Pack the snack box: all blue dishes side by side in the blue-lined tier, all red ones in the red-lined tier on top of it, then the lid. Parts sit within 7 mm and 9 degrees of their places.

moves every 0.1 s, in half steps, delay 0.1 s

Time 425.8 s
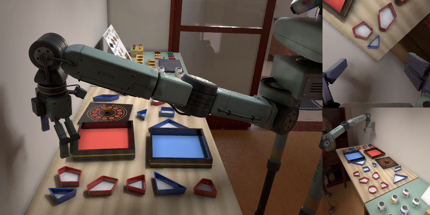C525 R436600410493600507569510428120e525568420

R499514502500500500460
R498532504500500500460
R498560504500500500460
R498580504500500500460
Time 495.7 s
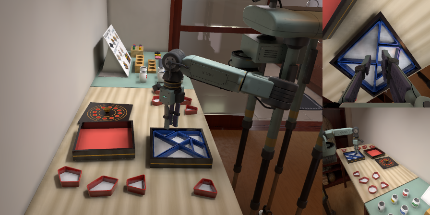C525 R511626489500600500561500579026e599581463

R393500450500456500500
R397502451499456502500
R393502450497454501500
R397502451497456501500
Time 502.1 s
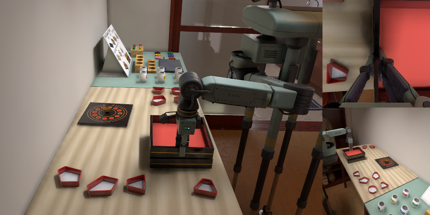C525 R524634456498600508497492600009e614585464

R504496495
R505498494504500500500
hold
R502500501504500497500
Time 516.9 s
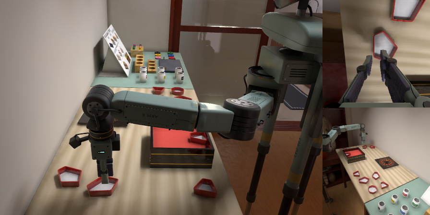C525 R463634418500599510489490599018e554581416

R495526497
hold
hold
R500500500
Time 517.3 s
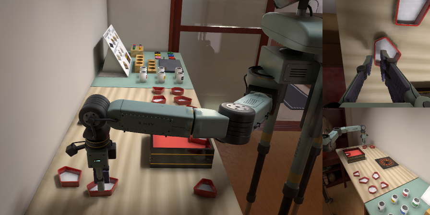C525 R462639417499599510489490599018e552585416

R500502500
R500510500499502502500
R498518499499504502500
R498526499
R498528499
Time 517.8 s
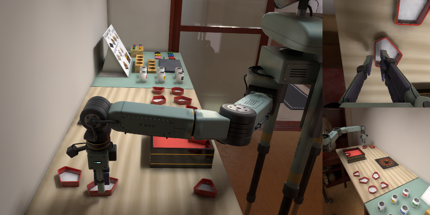C525 R461641417499600510491490599018e552586416

R501526498
R501522498
R500514500
hold
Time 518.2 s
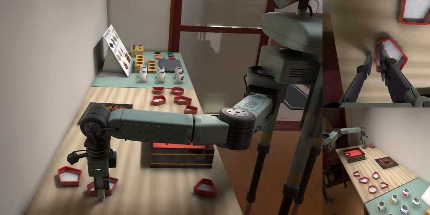C525 R461646417499600510491490599018e552589415

hold
R500498500500500500482
hold
hold
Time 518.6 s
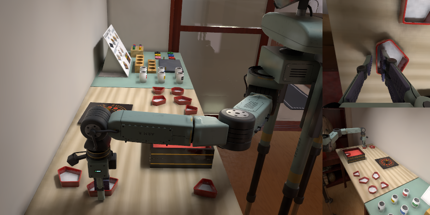C525 R461647417499600510491490599017e553589415

hold
hold
hold
hold
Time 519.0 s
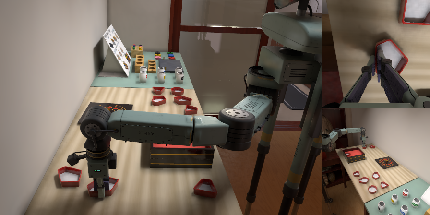C525 R461647417499600510491490599003e552589416

hold
hold
hold
R500480500
R502456501
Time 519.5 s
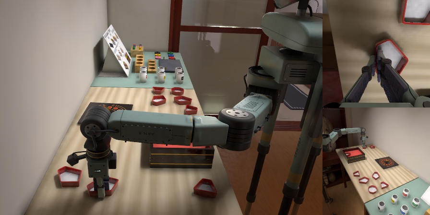C525 R461646417499600510491490599002e552588416

R510426507500502500500
R522408515500508500500
R550414535500524500500
R577434552500540500500
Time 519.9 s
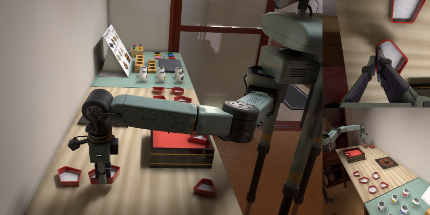C525 R465630420498600509495491599002e557579415

R595456565501552498500
R602474570502556496500
R604486571502558496500e567506476
R603494568504558497500e563512479
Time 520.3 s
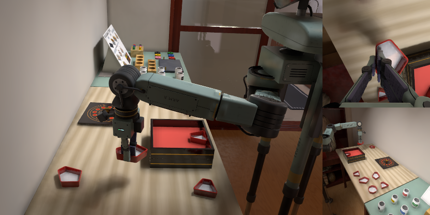C525 R483622432501600508528492596002e570576410

R604498571504558497500
R602500570501556498500e562482494
R605500572501558498500e563478497
R604500571502558496500e554494494
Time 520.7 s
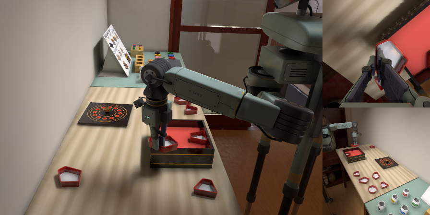C525 R508621448505600506569492572002e587574407

R596502568504550497500
R594506564504542497500
R569510546501526498500
R544516529501512498500
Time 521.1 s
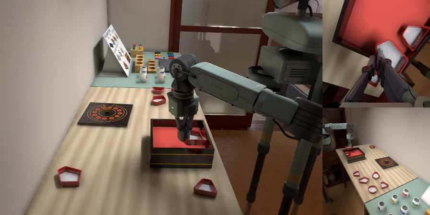C525 R526621461507600504588492547002e594576406

R521512517
hold
hold
hold
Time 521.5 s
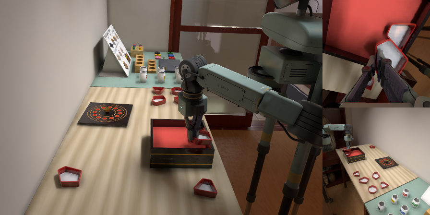C525 R532624465508600504590491542002e596577405

R500504500501502498500
R500512500
R499522502500502500500
R499528502
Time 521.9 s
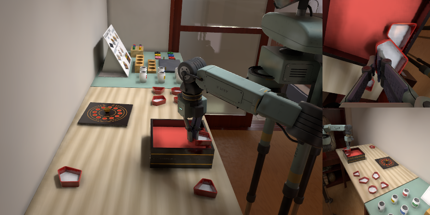C525 R532626465509600504591490541002e596578405

R500532500
R500530500
R500528500
R500520500
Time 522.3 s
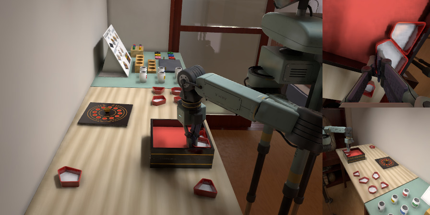C525 R532633465508600504591491541002e596582404

R500512500
hold
R500500500
hold
R500500500499500502512
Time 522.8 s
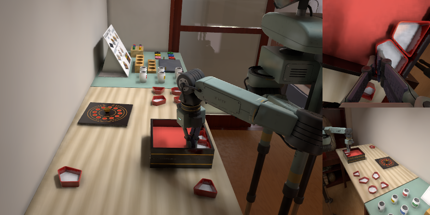C525 R532634465509600504591490541002e596582404

hold
hold
hold
R500498500
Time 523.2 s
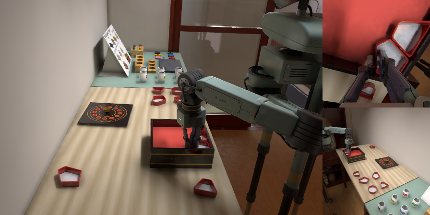C525 R532634465508600504591491541017e596582404

R500482500
R500462500
R498434499
R492418498
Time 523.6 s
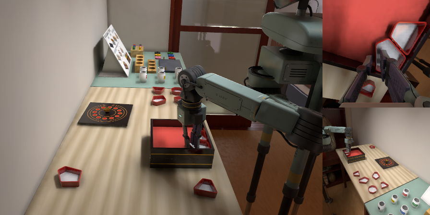C525 R532630465508600504591491541018e596580405

R456430490500496500500
R416458480500490500500
R392482476499482502500
R384494474497476505500
